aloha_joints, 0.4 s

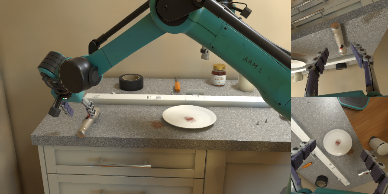R joints -6 13 111 0 90 6, 517 -128 267, 0 0 -100, 0 100 0, 116. L joints 15 60 124 35 76 -72, 781 238 86, 37 -47 -80, 79 61 0, 63. Torso joints 261. Camera -84 725 539, 69 -62 -38, -67 -74 0
[0.269, 1.045, 2.161, 0.608, 1.334, -1.257, 0.55, -0.103, 0.227, 1.938, 0.000, 1.568, 0.102, 1.00, 0.261]

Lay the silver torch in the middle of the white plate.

[0.259, 1.113, 2.198, 0.607, 1.330, -1.242, 0.55, -0.103, 0.229, 1.938, 0.000, 1.568, 0.101, 1.00, 0.261]
